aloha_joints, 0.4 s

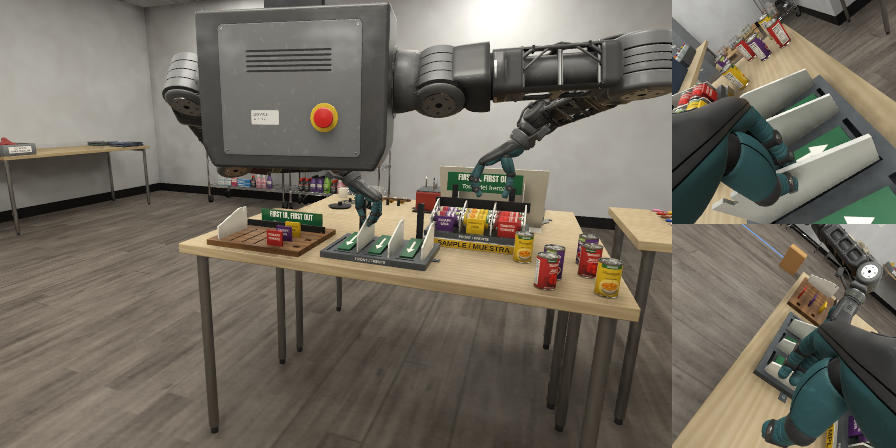R joints 50 98 -63 113 -53 64 102, 372 -398 237, 0 0 -100, 14 99 0, 49, tips 15 15 124, 21 79 126, 4 79 125, -13 79 122. L joints 56 14 -68 68 86 -65 -60, 538 -53 99, 3 -2 -100, 18 98 -1, 0, tips 15 -36 124, 23 -49 125, 6 -49 125, -10 -43 56. Torso joints 396. Base. Camera -834 -244 431, 95 21 -24, 21 -98 0
[0.983, 0.237, -1.192, 1.185, 1.504, -1.133, -1.044, 0.00, 0.015, -0.036, 0.124, 0.023, -0.049, 0.125, 0.006, -0.049, 0.125, -0.010, -0.043, 0.056, 0.879, 1.708, -1.096, 1.980, -0.926, 1.126, 1.786, 0.51, 0.015, 0.015, 0.124, 0.021, 0.079, 0.126, 0.004, 0.079, 0.125, -0.013, 0.079, 0.122, 0.396, 0.000, 0.000, 0.000]

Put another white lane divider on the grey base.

[0.971, 0.235, -1.194, 1.176, 1.500, -1.124, -1.056, 0.00, 0.021, -0.079, 0.099, 0.017, -0.028, 0.112, 0.003, -0.027, 0.110, -0.010, -0.043, 0.056, 0.879, 1.708, -1.096, 1.980, -0.926, 1.126, 1.787, 0.51, 0.015, 0.015, 0.124, 0.021, 0.079, 0.126, 0.004, 0.079, 0.125, -0.013, 0.079, 0.122, 0.396, 0.000, 0.000, 0.000]
